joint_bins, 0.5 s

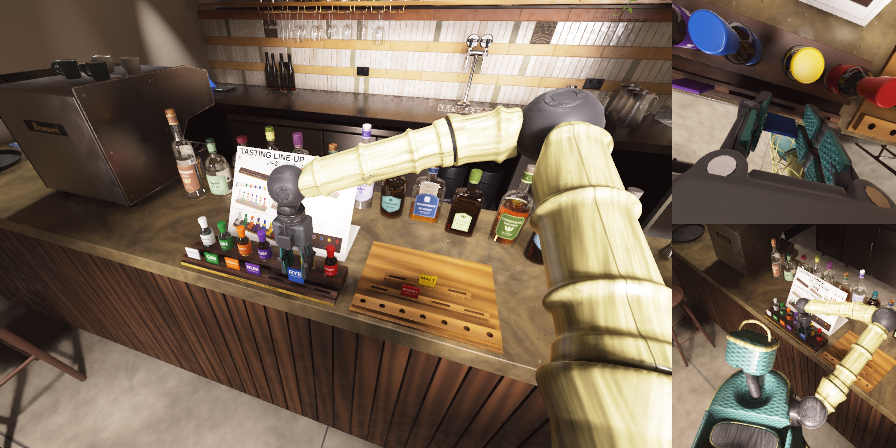R joints 114 34 63 111 105 72 -76, 679 -74 94, -1 -1 -100, -57 -82 1, 43. Torso joints 674. Base. Head -16 36. Camera 134 -24 618, 78 -22 -59, -27 -96 0

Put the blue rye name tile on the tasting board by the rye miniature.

119 106 132 101 132 127 124 73 128 128 128 128 128 128
